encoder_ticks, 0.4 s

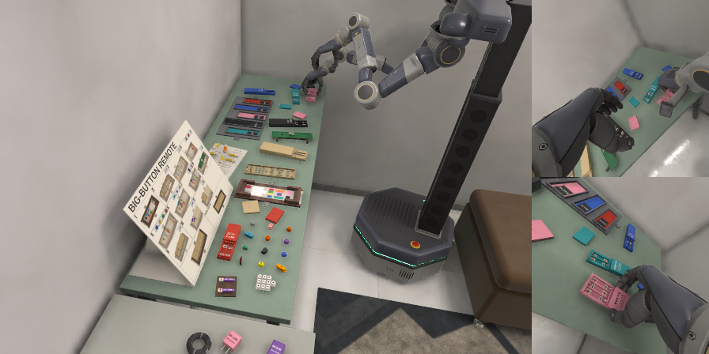R joints -34 39 33 61 -15 -58 -8, 626 -40 27, 0 0 -100, 98 22 0, 40, tips 15 19 124, 24 74 125, 6 74 125, -10 41 57, -22 41 52. L joints 23 55 -51 102 24 -102 40, 533 109 238, 0 0 -100, -100 0 0, 60, tips 15 -9 124, 21 -84 126, 4 -84 125, -12 -85 122, -28 -87 109. Torso joints 616. Base. Camera 98 1678 915, 32 -71 -63, -90 -43 3
1656,2491,2428,2741,1872,1391,1953,40,15,19,124,24,74,125,6,74,125,-10,41,57,-22,41,52,2305,2668,1468,3205,2323,884,2500,60,15,-9,124,21,-84,126,4,-84,125,-12,-85,122,-28,-87,109,616,0,0,2048

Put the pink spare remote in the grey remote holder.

1620,2511,2436,2829,1851,1295,1957,26,16,37,120,23,65,123,6,66,122,-11,43,56,-22,42,51,2306,2668,1468,3206,2323,884,2500,60,15,-9,124,21,-84,126,4,-84,125,-12,-85,122,-28,-87,109,616,0,0,2048
